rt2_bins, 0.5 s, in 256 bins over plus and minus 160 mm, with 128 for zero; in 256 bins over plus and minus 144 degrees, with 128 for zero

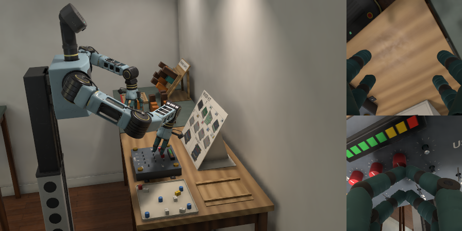R 406 -49 81, -32 11 -94, -41 -91 3, 0, tips 18 -4 130, 19 8 132, -19 8 131, -19 -5 131. L 328 334 156, 0 0 -100, 60 80 0, 80, tips 19 48 131, 19 -48 131, -19 -47 131, -19 47 131. Base. Camera 181 -1826 902, 16 93 -34, 98 -18 -4

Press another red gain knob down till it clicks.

0 129 128 131 128 128 128 255 128 129 126 128 125 125 128 124 125 128 132 125 128 128 128 128 128 128 72 128 128 128 128 128 128 128 128 128 128 128 128 128 128 128
